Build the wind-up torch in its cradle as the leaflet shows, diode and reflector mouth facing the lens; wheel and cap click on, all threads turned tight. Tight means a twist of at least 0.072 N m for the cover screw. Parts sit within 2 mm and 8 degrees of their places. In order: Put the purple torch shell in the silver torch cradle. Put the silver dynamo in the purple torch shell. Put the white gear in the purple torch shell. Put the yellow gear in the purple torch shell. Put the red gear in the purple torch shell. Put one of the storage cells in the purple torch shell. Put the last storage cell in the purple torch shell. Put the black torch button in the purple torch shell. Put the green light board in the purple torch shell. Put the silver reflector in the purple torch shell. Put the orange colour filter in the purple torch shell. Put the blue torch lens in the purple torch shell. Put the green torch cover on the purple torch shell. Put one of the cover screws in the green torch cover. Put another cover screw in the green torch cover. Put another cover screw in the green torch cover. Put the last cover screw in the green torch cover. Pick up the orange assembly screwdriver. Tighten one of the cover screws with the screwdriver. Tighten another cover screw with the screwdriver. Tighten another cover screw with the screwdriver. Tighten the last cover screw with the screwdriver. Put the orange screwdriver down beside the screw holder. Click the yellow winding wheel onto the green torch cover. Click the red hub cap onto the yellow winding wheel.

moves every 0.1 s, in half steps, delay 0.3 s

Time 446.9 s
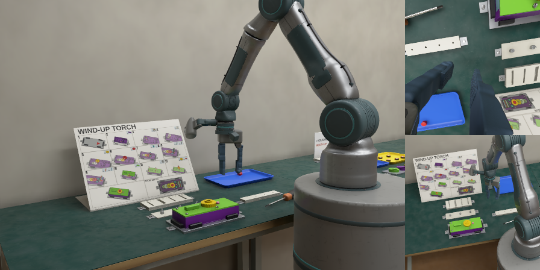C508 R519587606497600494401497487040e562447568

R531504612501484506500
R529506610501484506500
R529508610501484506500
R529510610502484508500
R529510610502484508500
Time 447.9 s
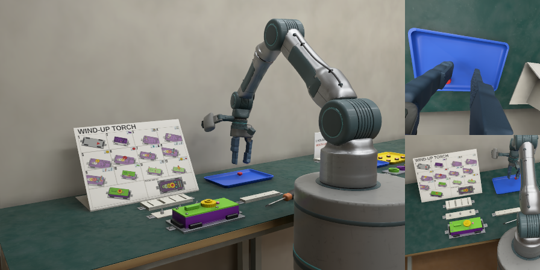C508 R533591664488599490410485460040e571468601

R503506514502498501500
hold
hold
hold
hold
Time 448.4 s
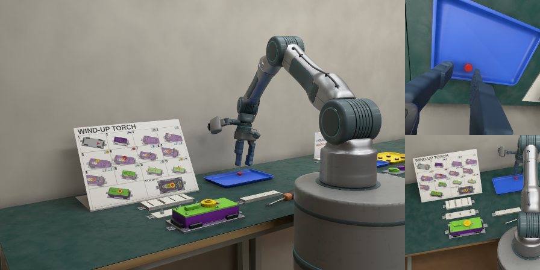C508 R537597680485598491414482452040e574479611

R497496495
hold
R497496495
hold
hold
hold
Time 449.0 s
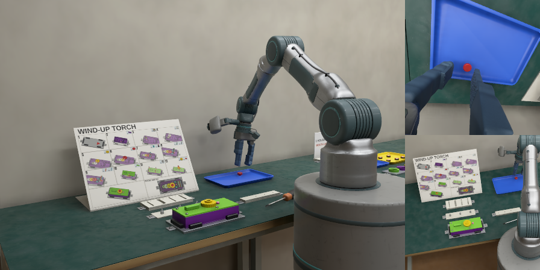C508 R537596679485598491414482452040e573479611

R497514497500500500490
R495532495
R495542495
R495534497
R499528496
R501520498
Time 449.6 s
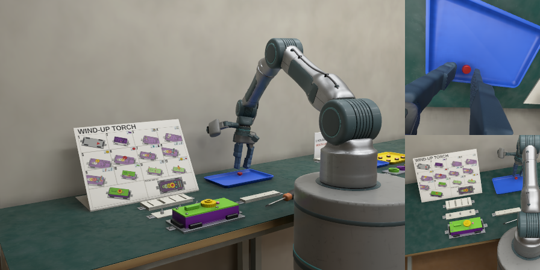C508 R536601679485598491414482452030e573481611

R501510498
hold
hold
hold
R501498498502500500488
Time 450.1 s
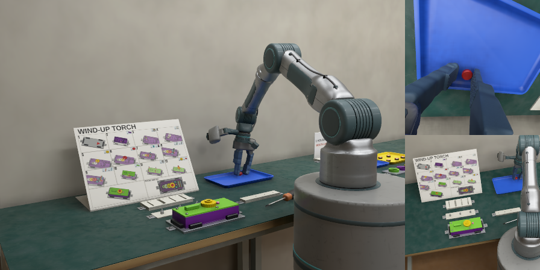C508 R536607679485598491414482452030e572485614

hold
hold
hold
R500494498500500500496
R499478496
R498458492
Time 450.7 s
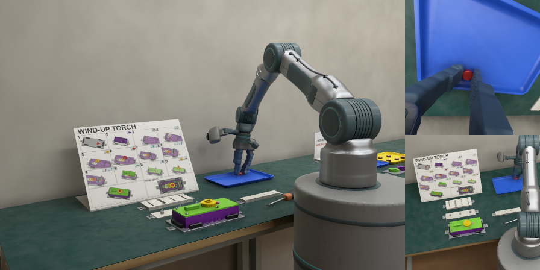C508 R536607679485598492414483452020e572485613

R491446463500496502500
R482444432499492502500
R475454403499490502500
R470464392498488500500
R470474386498490500500
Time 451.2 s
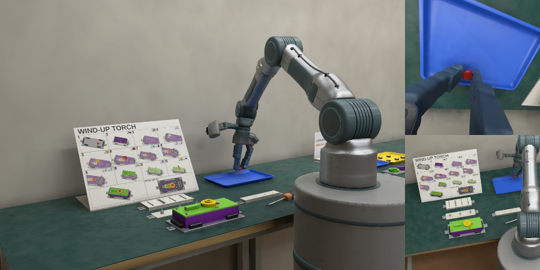C508 R535599675484598492415482451020e572479610

R470478386498490500500
R470482384498490500500
R470484384499490502500
R470486384499490502500
R470486384498490500500
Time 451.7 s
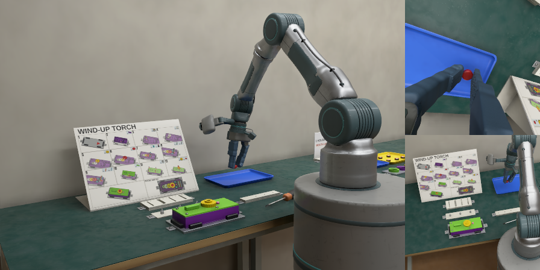C508 R528592647484598490420481443020e569462595

R470488384498490500500
R470490386498490500500
R470490386498490500500
R470490386498490500500
R470492384498490500500
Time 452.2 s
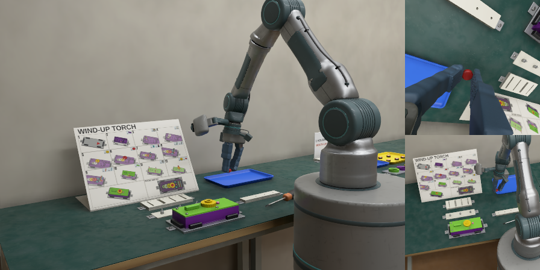C508 R520589618484598488425481436020e566452580

R470494384498492500500
R470494386498492500500
R470494386498490500500
R472496385500490500500
R472498385500490500500
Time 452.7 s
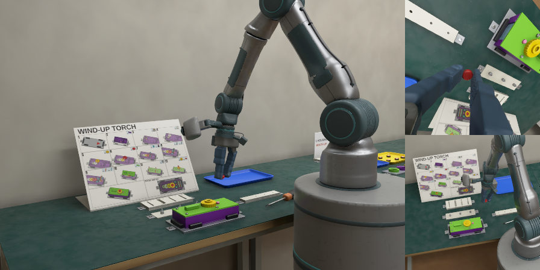C508 R512588589486598487431481431020e562445565

R470500386500492500500
R471502388500492500500
R474508399500492500500
R478512417498492500500
R488510451
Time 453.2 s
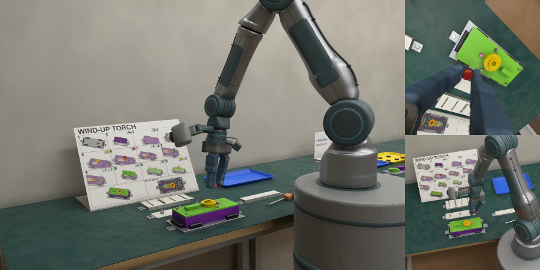C508 R505588560488598487436483425020e558442550

R496502483
hold
R500498502500500500500
hold
hold
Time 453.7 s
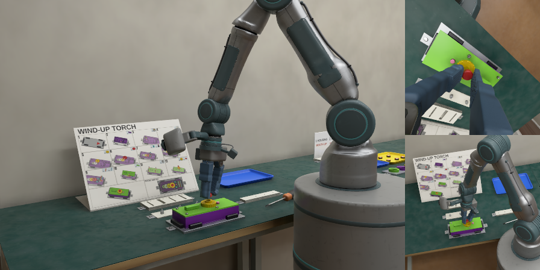C508 R502590546489598486440482422020e553443542

hold
hold
R504498501
R505498503
hold
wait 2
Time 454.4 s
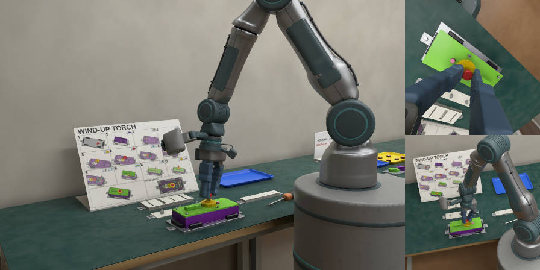C508 R502590546489598486440483422020e553443542

R504498499499500502500
R504498499493500504500
R504500501493500506500
R502504501495500503500
R502508500
R502508500
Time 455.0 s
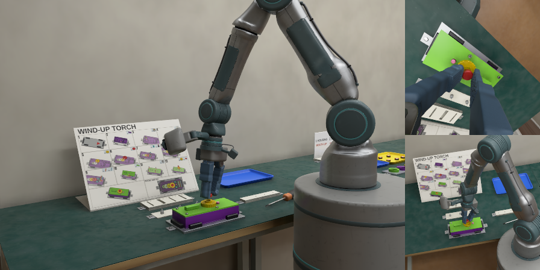C508 R502590546488598485440480423020e553443543

R502508500
R504508499
R504506499
hold
R502498500
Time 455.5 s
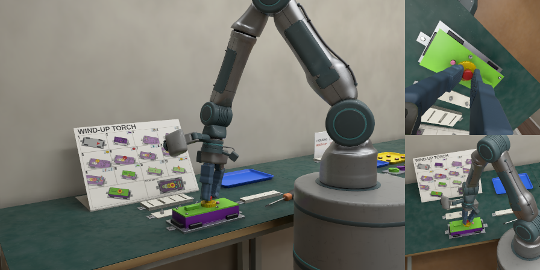C508 R502592547487598482440478423020e551445545

hold
hold
hold
hold
hold
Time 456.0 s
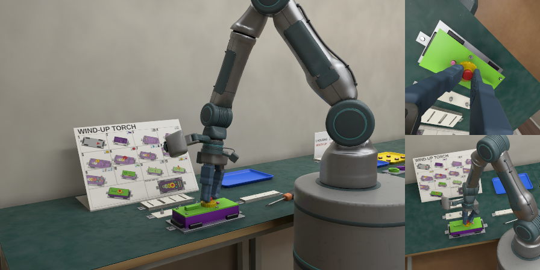C508 R502593547486598482440478423020e551445545

R502500500500500500490
R502502500
R501506498
R504508499
R504512499
R504514499
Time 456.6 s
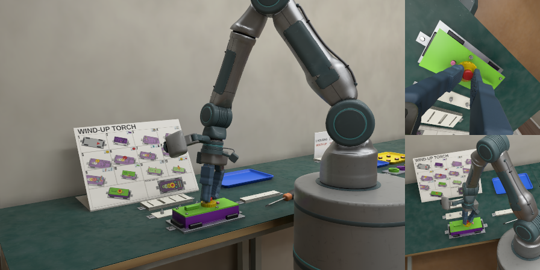C508 R502593547487598483440478423019e551445545

R504516499500500500500
hold
hold
hold
R504508499
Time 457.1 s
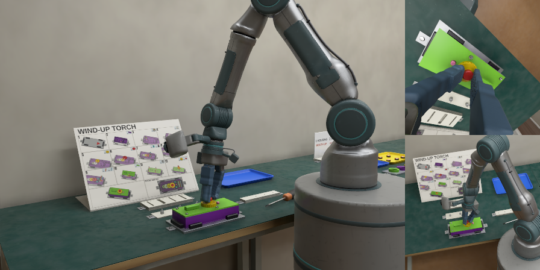C508 R502593547486598483440478423019e550445545

R504500499
hold
R504498499
hold
hold
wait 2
